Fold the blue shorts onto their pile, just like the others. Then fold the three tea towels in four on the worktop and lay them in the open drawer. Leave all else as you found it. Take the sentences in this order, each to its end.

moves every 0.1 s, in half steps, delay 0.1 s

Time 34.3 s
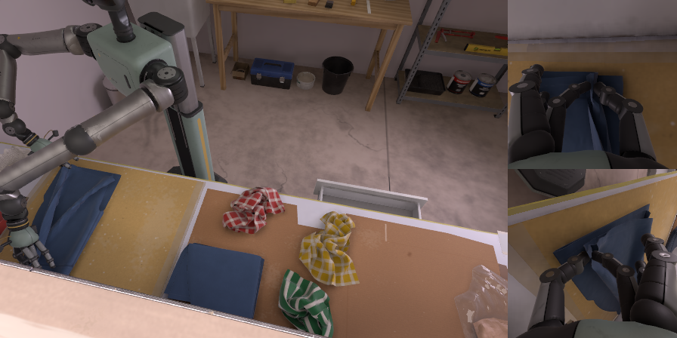C553 R296773460558579479574438473000t500488644i523578645m500505647r477578645e250683546 L304774350505580440404521520002t500511645i523422645m500491647r477422645e363690423

hold
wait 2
Rt500519491i500502499m500470480r500502499 Lt500479489i500498499m500533479r500498499
R502498501t500507496i500511495m500488491r500511495 Lt500493495i500488494m500515490r500489494
Rt500492500i500518490m500510498r500520488 Lt500509500i500482489m500493498r500483490
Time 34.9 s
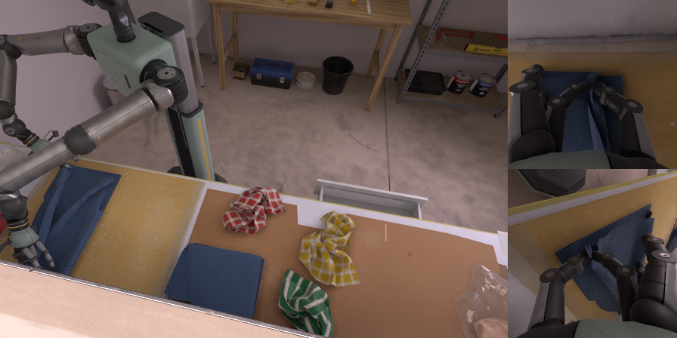C553 R296773460558579479574438473000t500488644i523578645m500505647r477578645e250683546 L304774350505580440404521520002t500511645i523422645m500491647r477422645e363690424

Rt500487501i500517489m500518500 Lt500515500i500484490m500485499r500481488
Rt500484502i500513491m500520501r500513491 Lt500516501i500488491m500483500r500484489
Rt500490501i500510492m500514501r500509493 Li500490492m500488501
Rt500496501m500505501 Lt500504501m500496501
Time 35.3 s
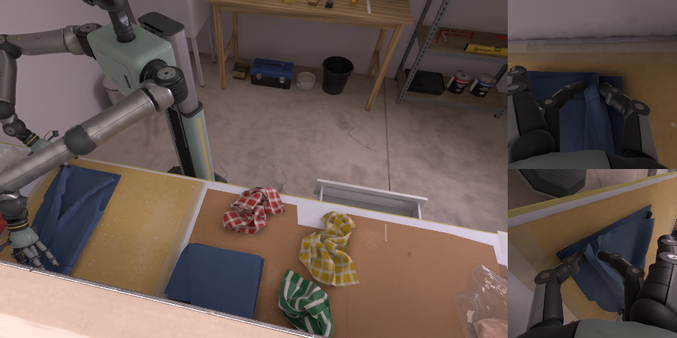C553 R296773461558579479574438473023t500478644i523597634m500519646r477597633e250683546 L304774350505580440404521520025t500522645i523404635m500480646r477402633e363690424

Rt500498500 Lt500501500
Ri500502498m500499500r500502498 Lt500499500m500501500
Rt500498501 L503498503
R501498502t500497501
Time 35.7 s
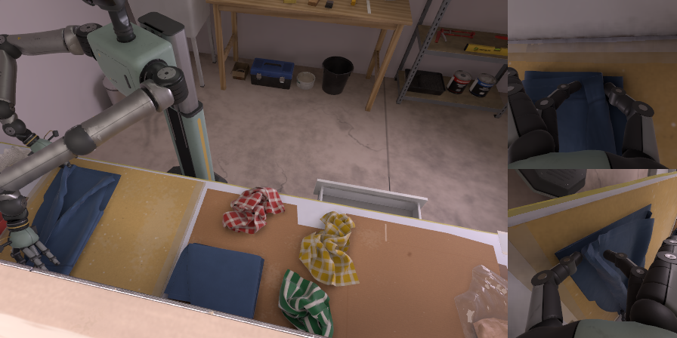C553 R296773460558579479574438473031t500476644i523601631m500524647r477601631e250683546 L304774350505580440404521520033t500526645i523397629m500476647r477397629e363690424

R499498502 L503498503
R498498501
R498498501 L503498503
R498498501t500497501 L501498504
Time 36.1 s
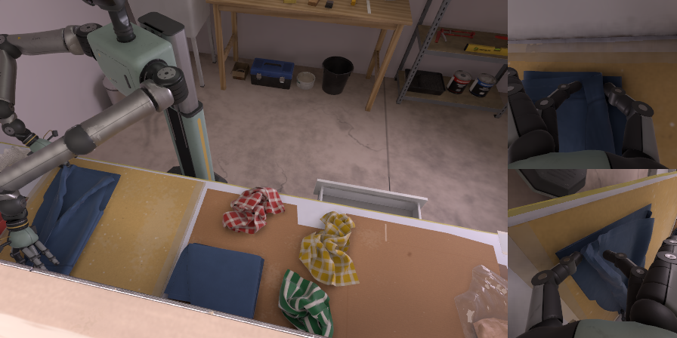C553 R295773461558579479574438473031t500475645i523601631m500524646r477601631e250683546 L304774350505580440404521520032t500526645i523397629m500476646r477397629e363691425

R497498503 L499496504
R495496504t500497501 L497494505
R492496502 L498496507
R490496503 L486490508499502502500
